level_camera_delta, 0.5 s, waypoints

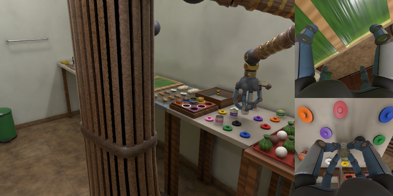R 547 494 1211, 0 100 0, -99 0 17, 37, tips 0 -28 178, 27 0 178, 1 29 178, -30 0 178. L -154 417 1958, 0 100 0, 71 0 -70, 195, tips 0 110 179, 110 0 179, 0 -110 179, -110 0 179. Base. Camera 581, -1 34 94, 100 2 0

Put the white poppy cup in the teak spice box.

R403468548500501500485t500513494i480500490m500482491r520500490 L500500500500500500500 B500500500
